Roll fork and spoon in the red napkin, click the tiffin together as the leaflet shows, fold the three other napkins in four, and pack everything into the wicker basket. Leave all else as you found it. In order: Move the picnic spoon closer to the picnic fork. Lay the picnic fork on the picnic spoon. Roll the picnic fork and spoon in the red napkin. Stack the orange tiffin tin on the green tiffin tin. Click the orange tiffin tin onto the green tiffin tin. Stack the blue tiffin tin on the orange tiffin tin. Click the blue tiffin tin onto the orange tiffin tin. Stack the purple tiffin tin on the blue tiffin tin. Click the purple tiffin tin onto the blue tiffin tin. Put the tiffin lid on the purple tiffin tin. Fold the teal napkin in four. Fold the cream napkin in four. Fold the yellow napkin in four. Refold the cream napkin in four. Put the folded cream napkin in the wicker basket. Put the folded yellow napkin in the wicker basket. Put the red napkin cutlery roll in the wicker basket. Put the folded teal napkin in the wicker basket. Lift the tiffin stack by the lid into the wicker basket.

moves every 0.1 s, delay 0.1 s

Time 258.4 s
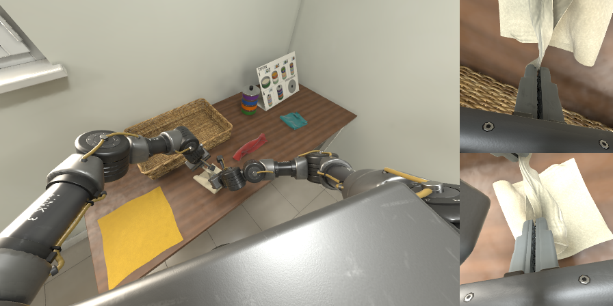C554 R481679344456578544576507564002e582618320 L464681361501595531427522435002e426582305

R517516511 L515515510502498497500
R517517511500498500500e512495501 L514516510503498497500
R517518511500498501500 L513517509503498497500
R516518510 L513517509502498497500
R512515507499499500500 L511514508
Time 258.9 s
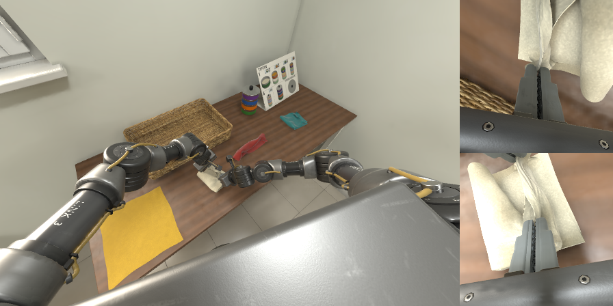C554 R490689350453577542574509567002e588616319 L472690366506594534431528434002e438591302

R509511505 L507510506501499499500
R505505503 L503505503
R502502501500500500500
L499500500501500500500
hold
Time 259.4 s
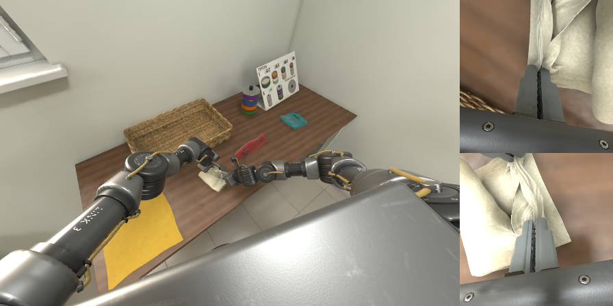C554 R493692352452577541573509567002e589616319 L475694368507593535432530433002e444594300

hold
R497495496 L496495497499500501500
R493488492500500499500 L493489494
R489482489501500499500 L489483490498500502500
R486480487501500499500 L485481487498500503500
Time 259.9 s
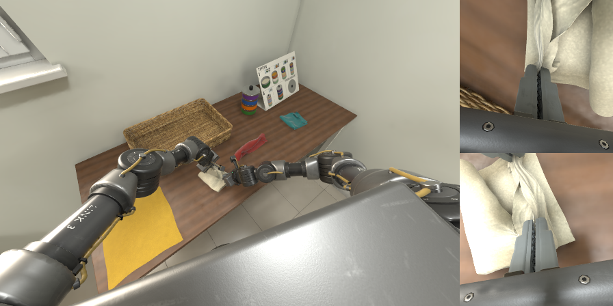C554 R492690350453578542573509567002e588616319 L474691367506594535432529433002e439591301

R484479485501500498500e490499505 L484479486498500504500
R484480484e488499506 L484480486497500504500
R485480485501500498500 L485481486497500503500
R485481485501500498500 L485482485497500503500
R484481485502500498500 L484481485497500503500
